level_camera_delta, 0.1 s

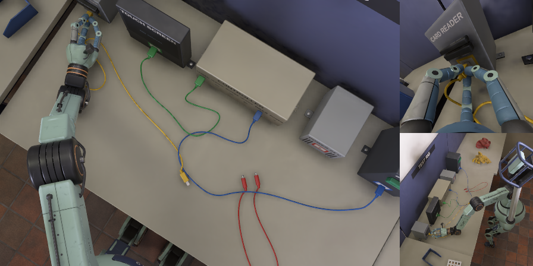R -331 1133 471, 16 6 99, 46 88 -13, 6, tips 0 -14 146, 4 2 145, -12 9 146. Base. Camera 1184, 0 99 11, 100 0 0

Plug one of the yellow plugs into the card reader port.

R501500502500500499494t500514493i486492490m516489490 B500500500
